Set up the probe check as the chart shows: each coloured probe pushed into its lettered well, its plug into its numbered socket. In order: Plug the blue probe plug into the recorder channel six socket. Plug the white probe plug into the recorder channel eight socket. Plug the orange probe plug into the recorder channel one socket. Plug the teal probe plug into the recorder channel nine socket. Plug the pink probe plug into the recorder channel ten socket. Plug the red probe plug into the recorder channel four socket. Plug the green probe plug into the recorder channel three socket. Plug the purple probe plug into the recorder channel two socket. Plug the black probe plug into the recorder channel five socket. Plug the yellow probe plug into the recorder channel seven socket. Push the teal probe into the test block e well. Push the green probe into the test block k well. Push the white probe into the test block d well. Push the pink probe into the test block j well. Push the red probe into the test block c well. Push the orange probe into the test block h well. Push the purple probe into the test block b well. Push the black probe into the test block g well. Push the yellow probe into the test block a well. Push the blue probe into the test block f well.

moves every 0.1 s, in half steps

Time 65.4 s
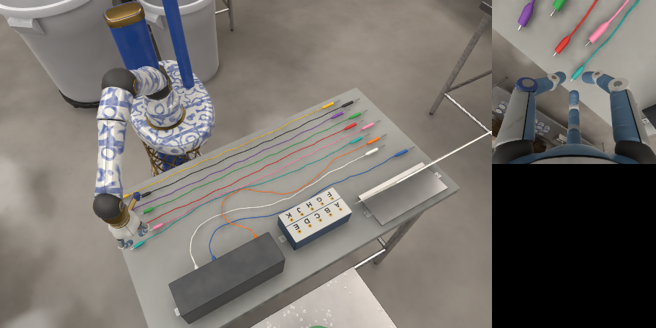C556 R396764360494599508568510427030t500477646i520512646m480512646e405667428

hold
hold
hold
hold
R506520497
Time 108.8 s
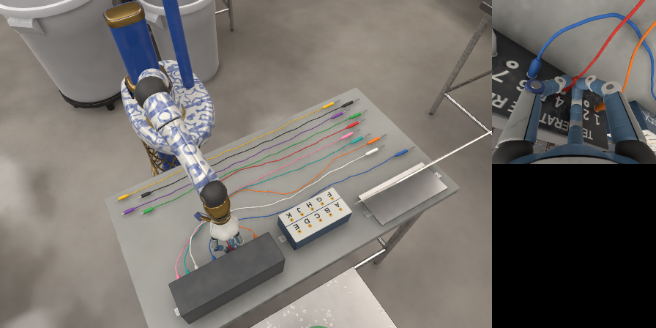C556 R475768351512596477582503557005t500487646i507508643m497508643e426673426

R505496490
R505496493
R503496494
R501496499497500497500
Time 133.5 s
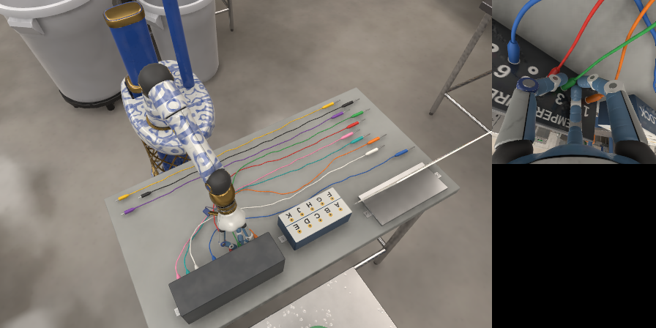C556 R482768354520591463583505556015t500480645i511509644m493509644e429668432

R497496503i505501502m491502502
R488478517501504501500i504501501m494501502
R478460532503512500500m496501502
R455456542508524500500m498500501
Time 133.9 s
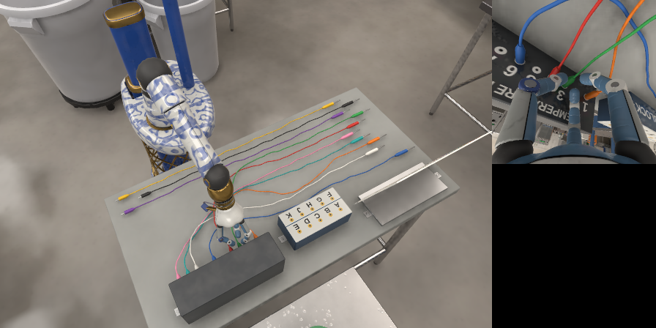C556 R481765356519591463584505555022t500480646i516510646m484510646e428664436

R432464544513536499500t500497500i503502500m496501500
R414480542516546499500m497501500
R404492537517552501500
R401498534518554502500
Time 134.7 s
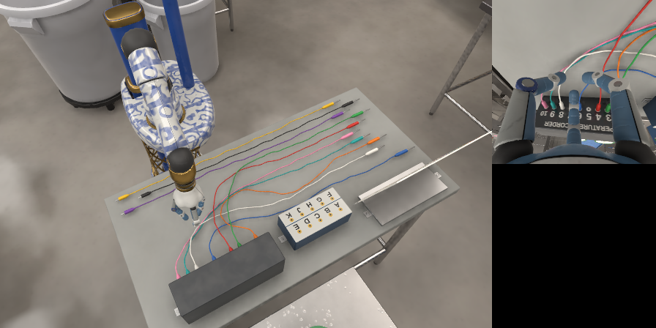C556 R442758373499598478599498487029t500477646i519512646m481511647e419652449

R395498534517552501500
R387498537517550501500
R380498538517548501500
R375498542517548501500
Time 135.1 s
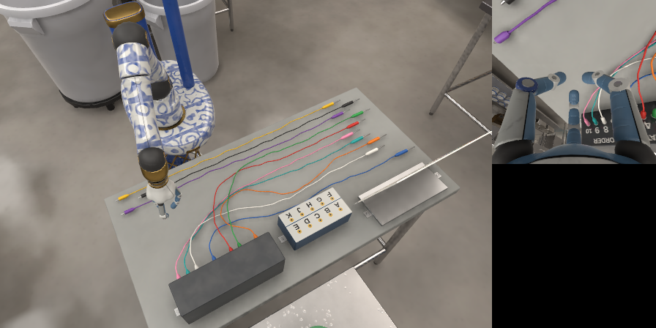C556 R419758382494599491588501452029t500477646i519512646m481511647e413649453

R375498542517548501500
R377498541517546501500
R383500538516544499500
R403508527514536501500
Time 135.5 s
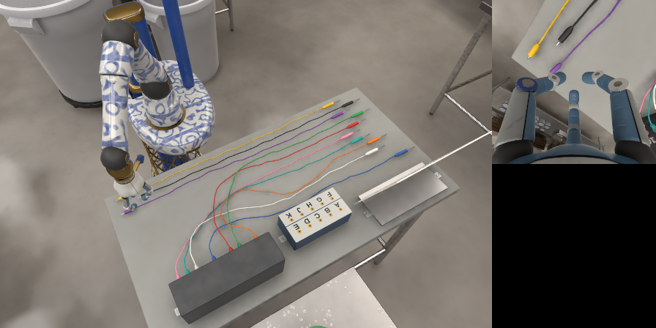C556 R393758391495600504567506426029t500477646i519512646m481511647e406648454

R427516516510526502500
R456528500504514502500
R476532492
R492522491
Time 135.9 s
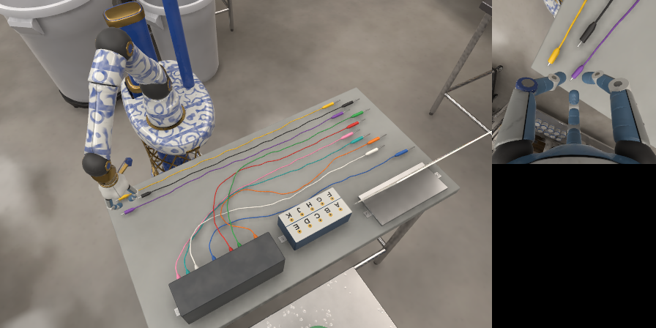C556 R382763392496599509558510419029t500477646i519512646m481511647e402651448

R499508496
hold
hold
R504520496
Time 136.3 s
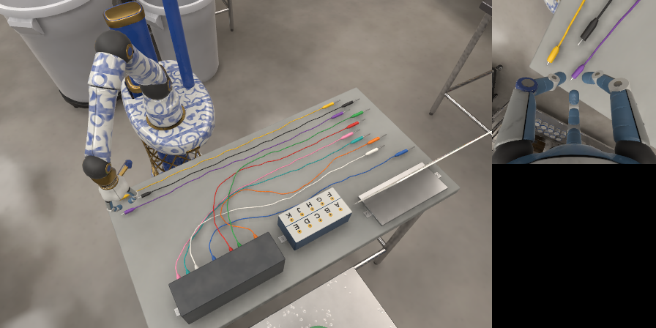C556 R382764392495599509558510419029t500477646i519512646m481511647e402652447

R510540493
R512548492
R510546493
R506540497
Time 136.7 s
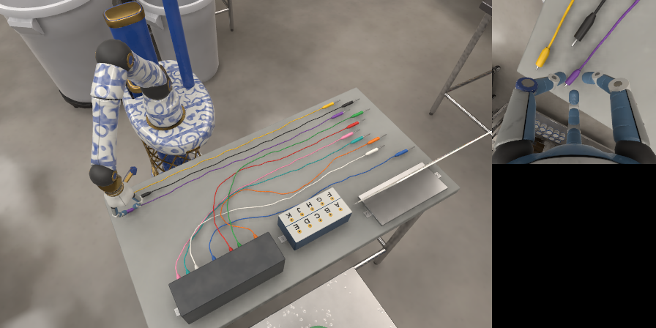C556 R384772390495599509558510419029t500477646i519512646m481511647e403656441

R503530500t500502500i499499500m501499500
R500520500t500504499i495496498m506496498
R500512500t500501500i499499500m502499500
R499510501t500504501i497498501m504498501
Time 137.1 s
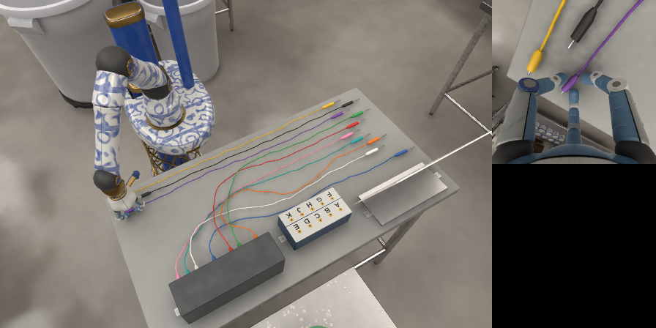C556 R384778390495599509558510419023t500480646i517510645m484509646e403658439

R500506503t500503501m503499501
Rt500504501i497498501m503498501
R500506503t500505500i496498500m504498500
Rt500506500i496497500m504498500
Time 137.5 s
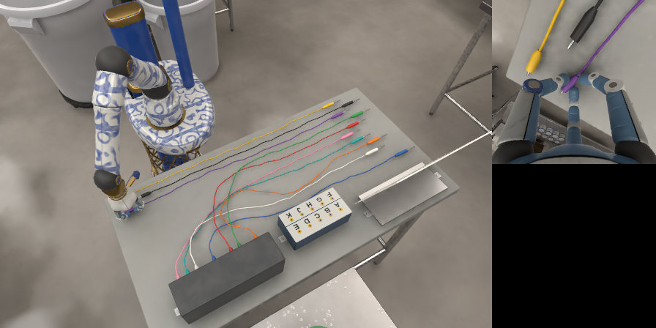C556 R384778390495600508558510419016t500483647i515508646m487508646e403658439

Rt500501499i496498500m499500500
Rt500507496i493496496m507495496
Rt500517491i482489488m518489488
Rt500525485i474484479m528483478
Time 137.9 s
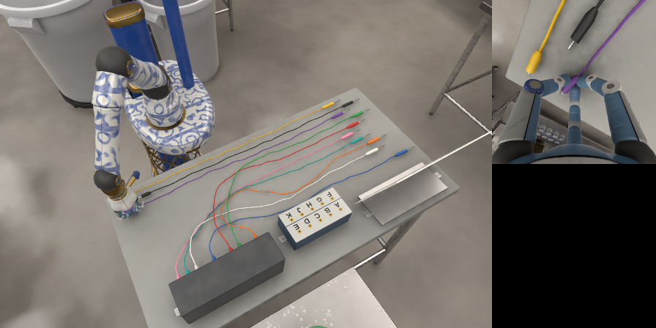C556 R384779390495600508558510419007t500486646i507507644m494507643e402658439

Rt500526484i476483481m524483480
Ri480483483m520483483
Rm519482483
Rt500524485i481482483m518481483
hold
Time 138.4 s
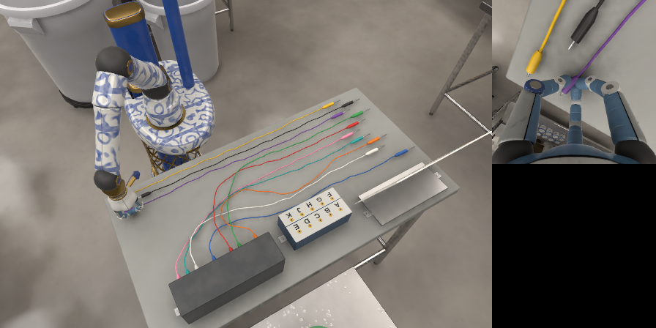C556 R384779390495600509558510419005t500487646i507507643m495507643e403658438

R503488500500494500500
R507466499500486500500
R528454495497474500500i482481483m517480483
R561460490494464497500
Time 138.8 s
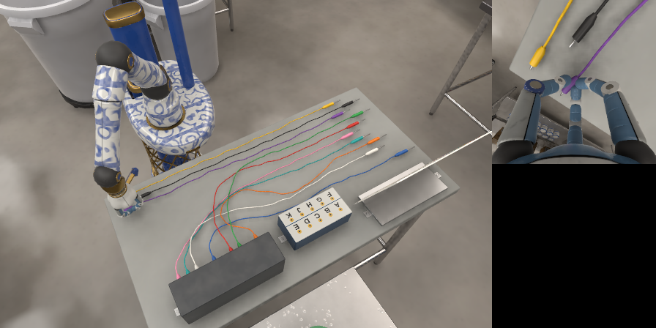C556 R386773390494600507566509425005t500486646i507507643m495507643e403655442

R594474484494454497500
R615488477493450498500
R627496475493448498500i483481484m516480483
R630498475492446497500
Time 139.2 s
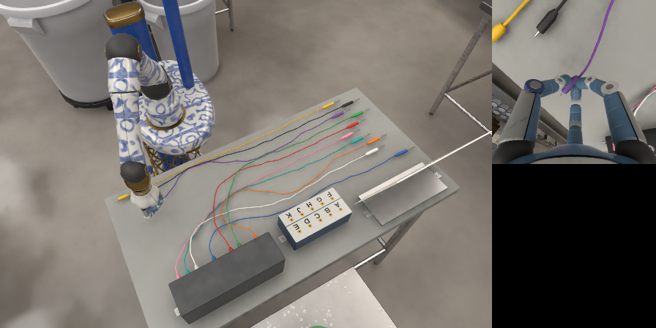C556 R409770385494600500588505452005t500486646i507507643m495507643e410653445

R630496475492446497500
R630496475492448497500m515479484
R630496475492448497500
R630498475492446497500t500525484i484481485
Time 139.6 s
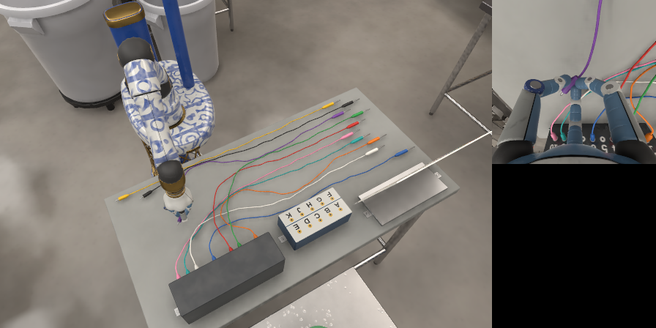C556 R437769379497600493599503489005t500486646i507507643m495507643e418656443

R630498475492446497500
R628498477493448495500
R628498477493448495500i485480485m514478484
R624498475490448495500
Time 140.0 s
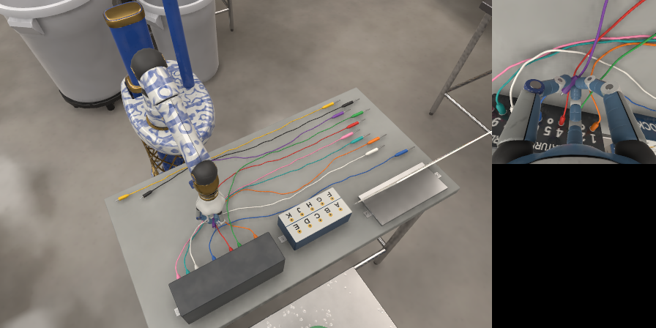C556 R464769374502599488596502528005t500486646i507507644m495507644e427661438

R610500472492454497500
R583502466494464497500
R555504460494474497500i486480486m513478485
R537506458494482497500
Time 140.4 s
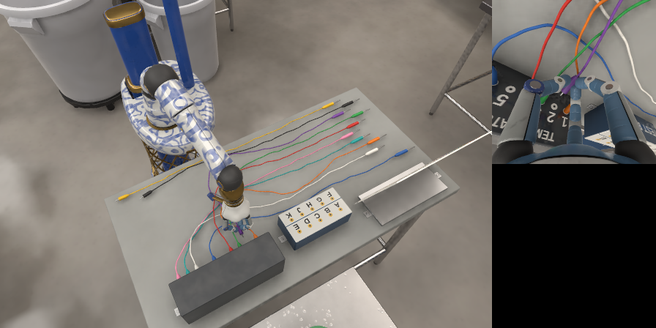C556 R483769367507599485585502553005t500486646i507507644m495506644e433670432

R521506467497488497500
R511504479t500525485i477485480m522484480
R503500492
hold
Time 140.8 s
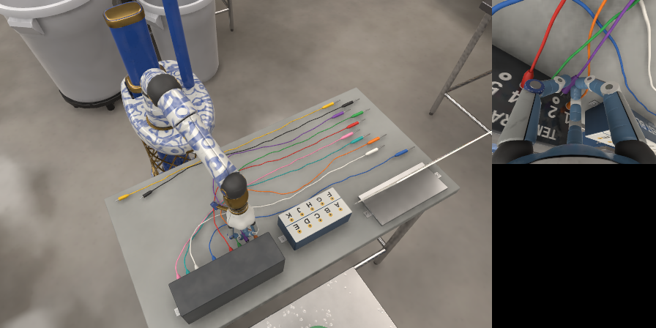C556 R486770362509598484582502558005t500486646i507507644m496507644e434674429

hold
hold
R503496492497502500500
R508494485496504498500
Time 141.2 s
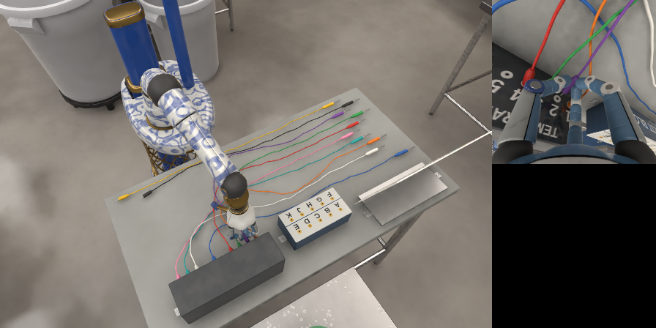C556 R487769361509598483582502557005t500487646i507507644m496507644e435674429

R509498483
R509504486
R507502490499500499500
R505496493
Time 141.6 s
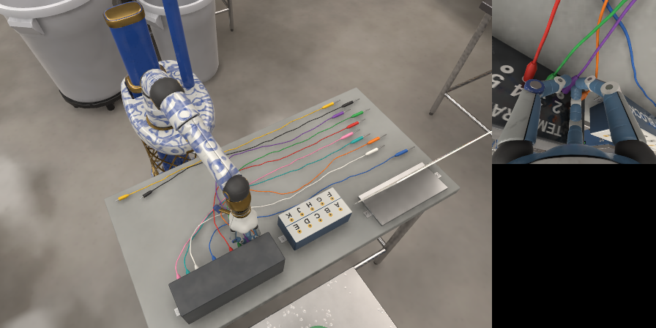C556 R488769358510598482583502556005t500487646i507507644m496507644e436676428

R502496496
R500498497499500499500
hold
hold
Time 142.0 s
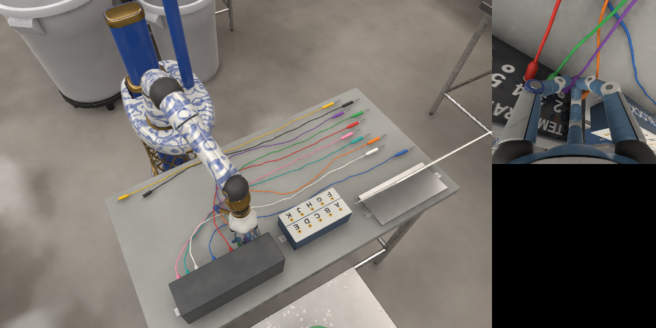C556 R488769358510598482583502556005t500487646i507508644m496507644e436676428

R501494499497500500500t500527483i475482477m524481476
R501490499494500497500t500529481i473480474m526480473
R503486497490500495500i472480473
R502486496489500494500
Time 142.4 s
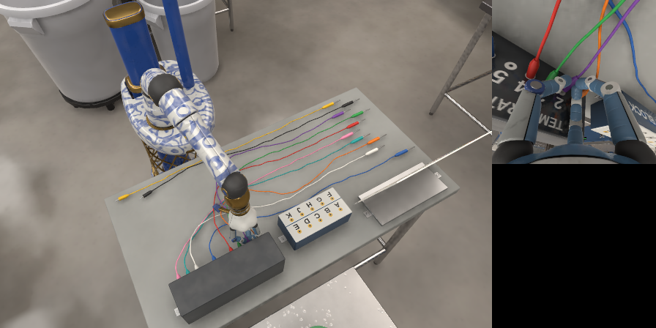C556 R488768358512597478583503556005t500487646i506508644m496508644e435674429

R503490494490500495500
R503494492493500495500
R505496490494500497500m526479473
hold
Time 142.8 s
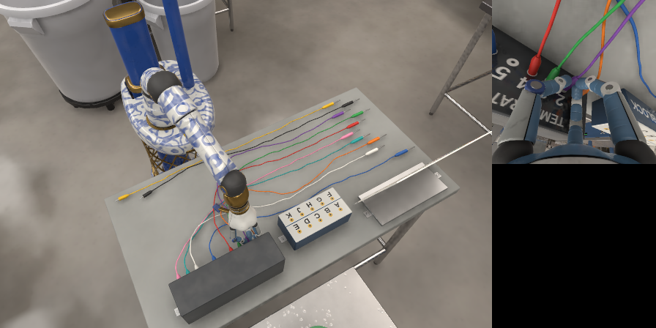C556 R489767357514596474583503556005t500487645i507508644m497508644e435673430

R502496496496500498500
hold
hold
R501498499t500522486i478484481m521484480
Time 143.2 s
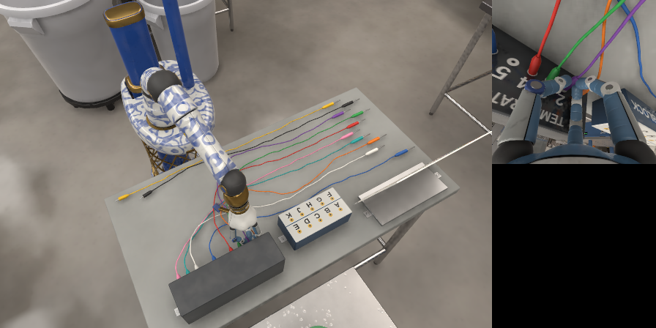C556 R489767357514595473583503555005t500487645i507508644m497508644e435672430

Rt500508496i492494495m508494495
Rt500499500i501500500m499500500
Rt500499500i501500500m499501500
Rt500498500i501501500m498501500
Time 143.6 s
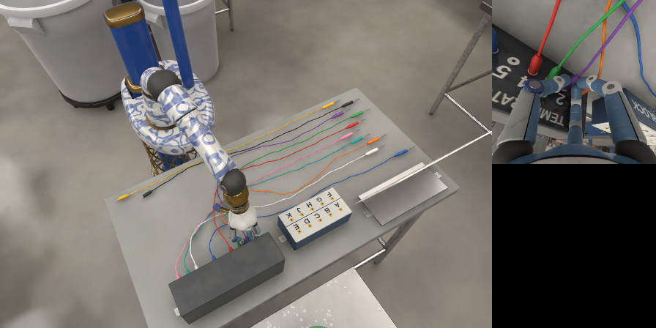C556 R489767357514595473583503555009t500485646i509509645m495508644e435672431

Rt500498500i501501500m499502500
Rt500496500i503502500m497502500
Ri502501500m497502500
Rt500498500m497502500
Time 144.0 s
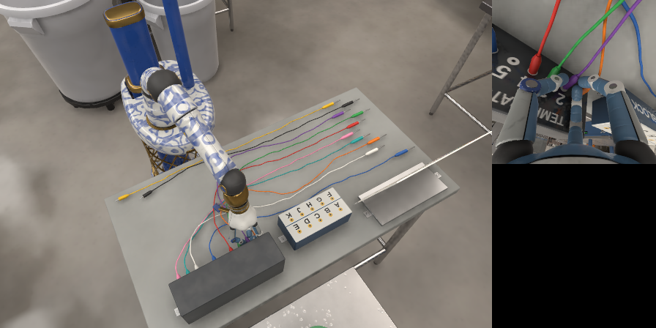C556 R489767357514595473583503556014t500481646i511510645m494510644e435672431

R500500500t500501500m497502500
Rm497502500
R500502500499500499500
R500506500490498495500m496501501
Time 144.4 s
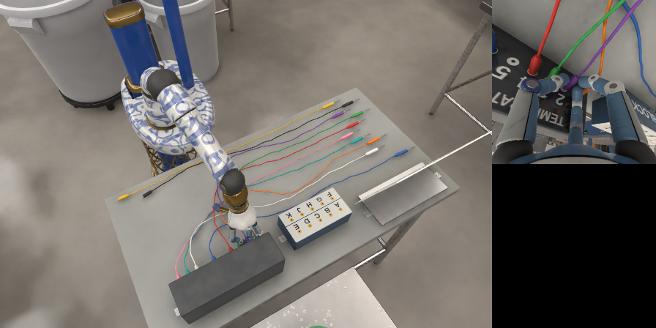C556 R489767357516594471583503556015t500483646i511510645m492512643e434672431

R500510500482498492500
R501506501486498494500m498500501
R500502503m501500500
Ri500500499
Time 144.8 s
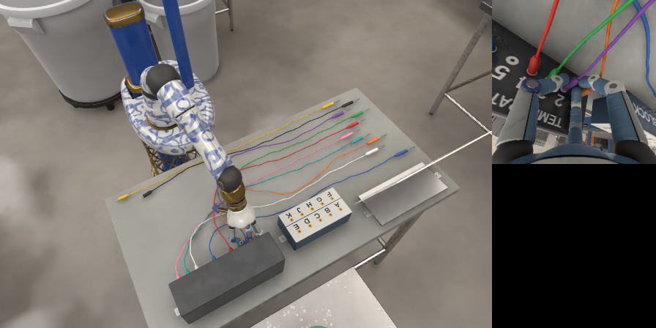C556 R489768357519591464582505557016t500483646i511510645m490511644e434669433

Rt500499501i503498502m495497503
Ri502497503m497496503
Ri501497502m498496502
Ri498497501m503497501
